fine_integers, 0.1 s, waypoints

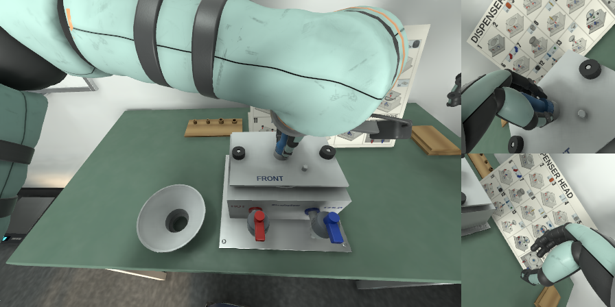R 530 -314 223, 0 0 -100, 91 42 0, 31, tips 12 18 104, 20 61 105, 5 61 105. L 494 -45 147, -1 0 -100, -100 -6 1, 20, tips 13 -23 105, 20 -54 105, 5 -56 106. Base. Camera 262 12 384, 64 14 -75, 15 -99 -6
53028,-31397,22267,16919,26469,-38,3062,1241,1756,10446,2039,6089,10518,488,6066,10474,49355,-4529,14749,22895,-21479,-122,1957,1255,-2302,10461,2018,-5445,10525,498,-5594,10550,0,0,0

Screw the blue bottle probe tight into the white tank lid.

53053,-31322,22249,16994,26433,-55,3207,1183,1666,10462,2040,6103,10527,452,6081,10467,49404,-4512,14784,20824,-23458,-61,458,1564,-5090,9331,1826,-4177,10068,481,-4362,10033,-20,-14,-7
